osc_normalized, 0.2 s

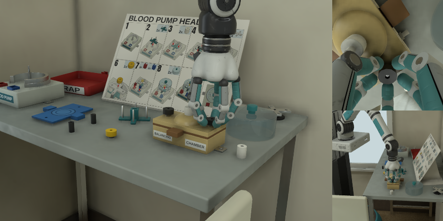R 574 -225 71, 0 0 -100, 25 -97 0, 30, tips 0 -23 147, 22 -7 147, 13 19 147, -13 19 147, -22 -7 147. Base. Camera 2 -778 337, 59 75 -30, 79 -62 2

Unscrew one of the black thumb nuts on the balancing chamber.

[0.000, 0.000, 0.000, 0.000, 0.000, 0.000, 0.75, 0.000, 0.020, -0.001, -0.024, 0.008, -0.002, -0.013, -0.022, 0.000, 0.013, -0.022, 0.000, 0.023, 0.009, 0.000, 0.000, 0.000, 0.000]
